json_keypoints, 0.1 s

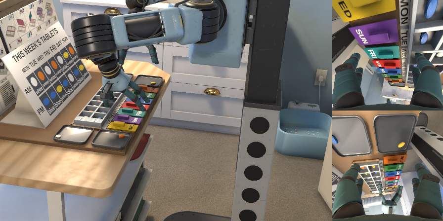R 344 -188 890, -13 44 -89, -99 -2 14, 112, tips 18 -66 131, 19 66 131, -19 66 131, -19 -66 131. L 317 49 833, -21 -40 -89, 97 -21 -14, 112, tips 19 66 131, 19 -66 131, -19 -66 131, -19 66 131. Base. Camera -85 1421 1492, 17 -88 -43, -98 -21 3
{"right": {"points": [359.8, -240.0, 997.0, 409.0, -186.4, 881.0, 278.6, -188.8, 899.4], "thumb": [18.3, -66.4, 131.2], "index": [18.6, 66.0, 131.0], "middle": [-18.6, 66.0, 131.3], "ring": [-18.6, -66.0, 131.2]}, "left": {"points": [342.9, 96.8, 940.1, 380.9, 35.2, 823.9, 253.4, 62.7, 842.2], "thumb": [18.8, 65.6, 130.7], "index": [18.6, -65.6, 130.9], "middle": [-18.6, -66.0, 131.0], "ring": [-18.6, 66.1, 131.0]}, "base": [0.0, 0.0, 0.000]}

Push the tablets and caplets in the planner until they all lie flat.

{"right": {"points": [360.3, -240.2, 997.1, 409.3, -186.5, 881.2, 278.9, -189.2, 899.6], "thumb": [18.5, -65.9, 131.8], "index": [18.6, 65.7, 131.4]}, "left": {"points": [355.2, 99.3, 939.4, 380.2, 32.0, 822.9, 260.1, 82.2, 842.5], "thumb": [18.8, 65.4, 130.4], "index": [18.6, -65.8, 130.8], "middle": [-18.6, -66.0, 130.8], "ring": [-18.6, 66.0, 130.9]}, "base": [0.0, 0.1, 0.000]}
